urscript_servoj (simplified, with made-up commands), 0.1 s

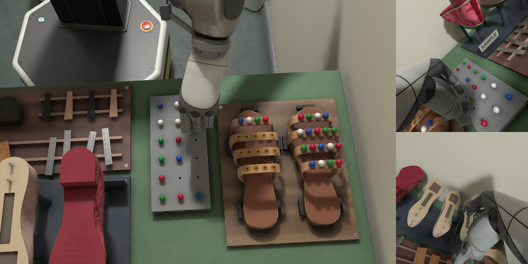R joints 87 30 -58 91 -125 95 -108, 631 56 301, 0 0 -100, 100 0 0, 104, tips 9 -10 133, 25 112 135, 7 113 135, -11 113 131. L joints -5 60 -12 123 35 -57 31, 519 435 47, 7 0 -100, -99 12 -7, 8, tips 17 -34 122, 19 -68 124, 7 -47 80, -11 -43 71. Torso joints 746. Base. Camera 862 483 839, -37 -5 -93, -9 100 -2
right: servoj([1.5234, 0.5211, -1.0089, 1.5846, -2.1797, 1.6564, -1.8888])
right: rq_move(0)
right: set_thumb([0.009, -0.010, 0.133])
right: set_index([0.025, 0.112, 0.135])
right: set_middle([0.007, 0.113, 0.135])
right: set_ring([-0.011, 0.113, 0.131])
left: servoj([-0.0948, 1.0408, -0.2093, 2.1528, 0.6097, -0.9884, 0.5467])
left: rq_move(236)
left: set_thumb([0.017, -0.034, 0.122])
left: set_index([0.019, -0.068, 0.124])
left: set_middle([0.007, -0.047, 0.080])
left: set_ring([-0.011, -0.043, 0.071])
set_torso([0.746])
set_base([0.000, 0.000, 0.0000])

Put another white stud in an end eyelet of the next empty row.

left: servoj([-0.0735, 0.9856, -0.2583, 2.1658, 0.5371, -1.0201, 0.5725])
left: rq_move(237)
left: set_thumb([0.017, -0.033, 0.122])
left: set_middle([0.006, -0.047, 0.080])
left: set_ring([-0.011, -0.043, 0.072])
set_base([0.000, 0.000, -0.0005])
